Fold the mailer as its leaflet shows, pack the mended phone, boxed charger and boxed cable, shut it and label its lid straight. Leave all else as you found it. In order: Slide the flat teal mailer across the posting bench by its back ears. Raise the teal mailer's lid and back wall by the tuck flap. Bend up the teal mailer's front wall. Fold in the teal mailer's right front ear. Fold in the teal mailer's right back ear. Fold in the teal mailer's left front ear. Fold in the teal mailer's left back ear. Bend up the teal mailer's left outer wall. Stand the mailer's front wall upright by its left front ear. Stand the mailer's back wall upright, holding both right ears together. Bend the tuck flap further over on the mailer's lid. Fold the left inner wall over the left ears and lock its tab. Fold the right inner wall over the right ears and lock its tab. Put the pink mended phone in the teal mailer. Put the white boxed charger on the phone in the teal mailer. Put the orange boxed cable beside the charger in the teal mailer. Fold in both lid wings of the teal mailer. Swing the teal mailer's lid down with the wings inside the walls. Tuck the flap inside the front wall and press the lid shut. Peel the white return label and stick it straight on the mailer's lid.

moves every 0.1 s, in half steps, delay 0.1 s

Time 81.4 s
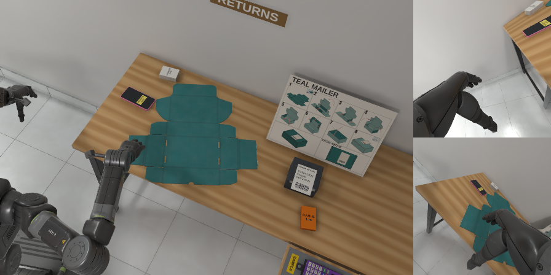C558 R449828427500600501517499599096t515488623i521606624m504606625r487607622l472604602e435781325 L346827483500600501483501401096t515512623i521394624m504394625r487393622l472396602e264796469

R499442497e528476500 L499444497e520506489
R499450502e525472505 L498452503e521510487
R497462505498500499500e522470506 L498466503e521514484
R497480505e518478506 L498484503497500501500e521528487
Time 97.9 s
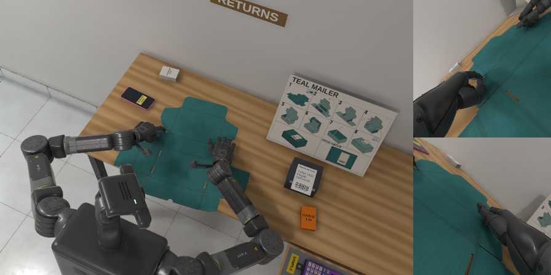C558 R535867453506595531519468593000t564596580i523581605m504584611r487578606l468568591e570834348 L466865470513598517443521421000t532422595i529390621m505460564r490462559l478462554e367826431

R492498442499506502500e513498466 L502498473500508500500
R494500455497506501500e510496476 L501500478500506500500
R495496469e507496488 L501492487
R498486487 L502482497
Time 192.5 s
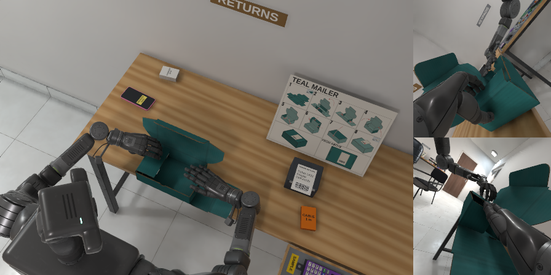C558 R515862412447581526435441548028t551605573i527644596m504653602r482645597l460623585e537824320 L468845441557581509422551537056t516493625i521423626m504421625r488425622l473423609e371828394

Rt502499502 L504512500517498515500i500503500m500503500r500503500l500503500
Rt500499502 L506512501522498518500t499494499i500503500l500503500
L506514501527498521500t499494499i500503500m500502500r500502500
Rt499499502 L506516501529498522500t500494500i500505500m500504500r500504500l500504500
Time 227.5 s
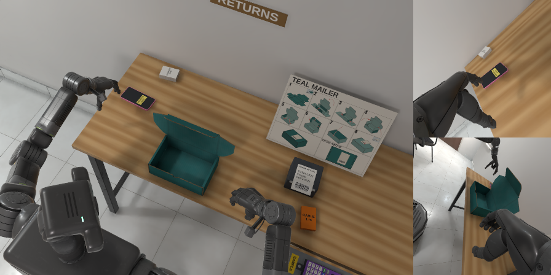C558 R550829381494599508436490576049t515515624i521579626m504579625r487580622l472581610e558802287 L421835502502600501448501415093t515507624i523399625m506399625r490460566l478461559e369806414

L498502555501472503500
R499498497
hold
hold
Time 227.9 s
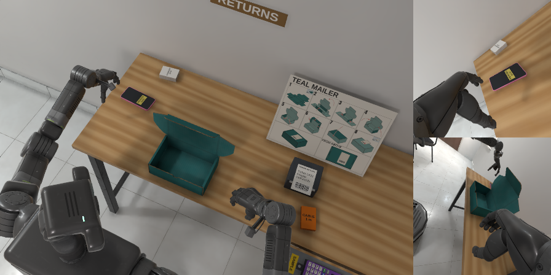C558 R550829381494599508436490576049t515515624i521579626m504579625r487580622l472581610e558802287 L421836511501600501462501408093t515507624i523399625m506399625r490460566l478461559e378801419

hold
hold
B501500499
B508502489
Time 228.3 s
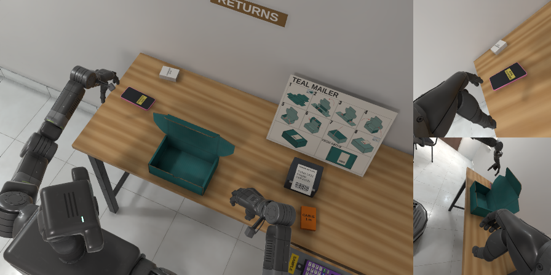C558 R550829380494599508436490576049t515515624i521579626m504579625r487580622l472581610e558802287 L420836511500600501462501408093t515507624i523399625m506399625r490460566l478461559e378801419

B520503473
B528504461
B528505462
B518504476
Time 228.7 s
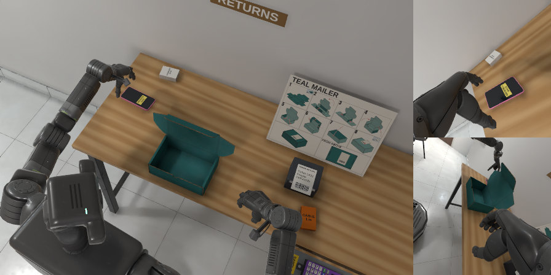C558 R557829379495599509443490581049t515515624i521579626m504579625r487580622l472581610e558802285 L439835520501600501454501411093t515507624i523399625m506399625r490460566l478461559e387801430

hold
L491488488
hold
R499498497500500500500
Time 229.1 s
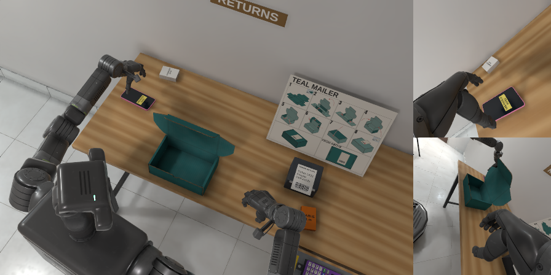C558 R559828378495599509445490583049t515515624i521579626m504579625r487580622l472581610e557802284 L445835523500600501452501412093t515507624i523399625m506399625r490460566l478461559e392801436

hold
hold
hold
hold
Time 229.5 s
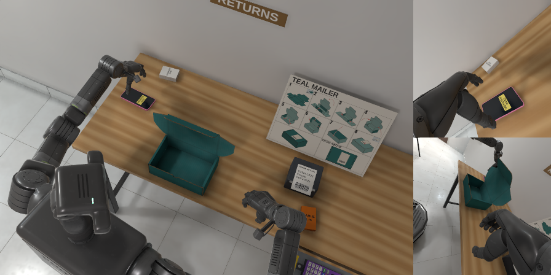C558 R560829379494599508445490583049t515515624i521579626m504579625r487580622l472581610e557802285 L446836523500600501452501412093t515507624i523399625m506399625r490460566l478461559e393801436

hold
hold
hold
L500540500
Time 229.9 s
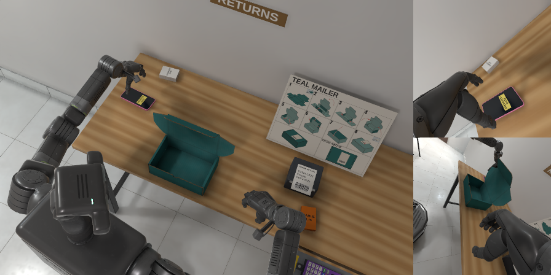C558 R559829378495599509445490583049t515515624i521579626m504579625r487580622l472581610e557802285 L446836523501600501452501412093t515507624i523399625m506399625r490460566l478461559e393801436

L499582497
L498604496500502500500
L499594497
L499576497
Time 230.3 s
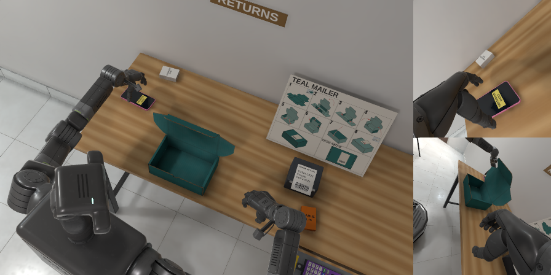C558 R559829379495599509445490583049t515515624i521579626m504579625r487580622l472581610e557802285 L446851523500600501451501413093t515507624i523399625m506399625r490460566l478461559e395805434

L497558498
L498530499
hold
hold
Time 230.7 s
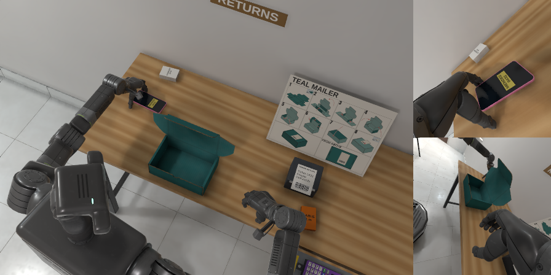C558 R559829378495599509445490583049t515515624i521579626m504579625r487580622l472581610e557802285 L446861523501600501451502413094t515508624i523399625m506399625r490460566l478461559e397807433

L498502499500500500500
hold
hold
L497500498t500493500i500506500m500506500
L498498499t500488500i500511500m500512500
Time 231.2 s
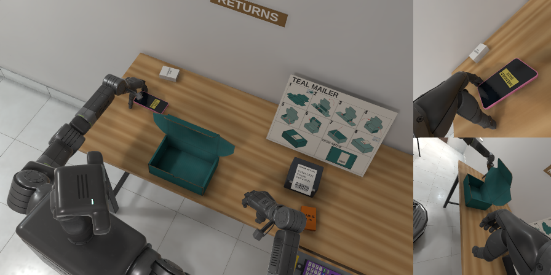C558 R559829378495599509445490583049t515515624i521579626m504579625r487580622l472581610e557802285 L446861523501600502451502413094t515508624i523399625m506400625r490460566l478461559e397807433

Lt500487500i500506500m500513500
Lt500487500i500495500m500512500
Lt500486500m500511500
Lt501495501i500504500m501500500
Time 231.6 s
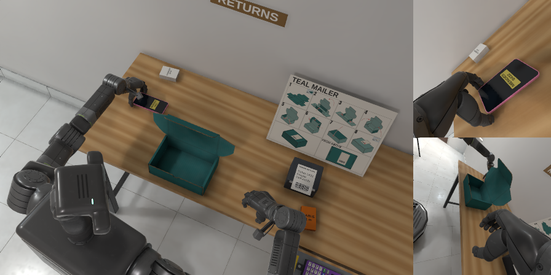C558 R559829378495599509445490583049t515515624i521579626m504579625r487580622l472581610e557802285 L446861523501600501451501413074t514497624i523403626m506414625r490460566l478461559e397807433

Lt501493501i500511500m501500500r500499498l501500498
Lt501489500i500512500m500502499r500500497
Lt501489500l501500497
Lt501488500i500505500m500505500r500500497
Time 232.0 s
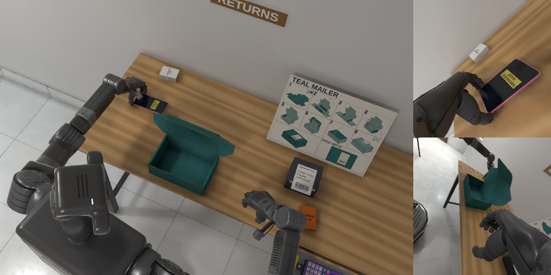C558 R559829378495599509445490583049t515515624i521579626m504579625r487580622l472581610e557802285 L446861523501600501451501413066t515494624i523411626m506414625r490460564l479461558e397807433

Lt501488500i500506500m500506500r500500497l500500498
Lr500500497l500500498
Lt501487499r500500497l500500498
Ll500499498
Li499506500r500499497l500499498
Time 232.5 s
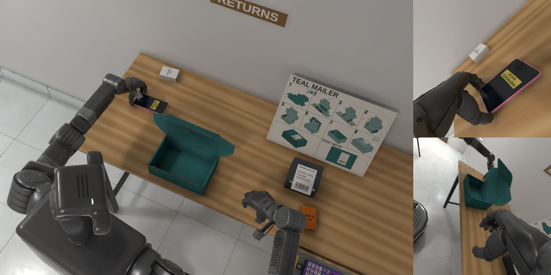C558 R559829378495599509445490583049t515515624i521579626m504579625r487580622l472581610e557802285 L446861523501600501451501413065t515493624i524412626m506416625r491460559l479460554e397807433

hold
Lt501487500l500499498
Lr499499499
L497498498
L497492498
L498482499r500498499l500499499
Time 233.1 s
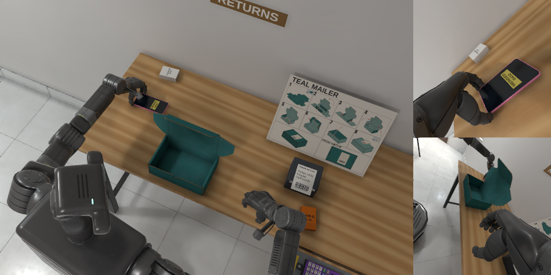C558 R559829378494599509445490583049t515515624i521579626m504579625r487580622l472581610e557802285 L446861523501600501451501413064t515493624i523412625m506416625r490459557l478459552e397807433

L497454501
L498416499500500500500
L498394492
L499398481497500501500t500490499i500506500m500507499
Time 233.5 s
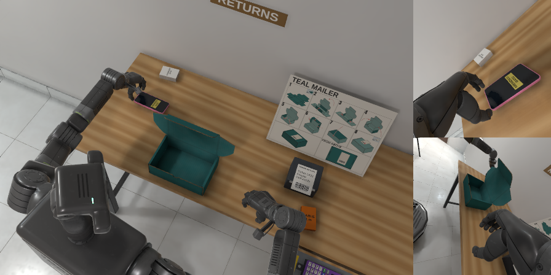C558 R559829379495599509445490583049t515515624i521579626m504579625r487580622l472581610e557802285 L446850523500600501451501413050t515483624i523417626m506419625r490457556l478458551e395806433

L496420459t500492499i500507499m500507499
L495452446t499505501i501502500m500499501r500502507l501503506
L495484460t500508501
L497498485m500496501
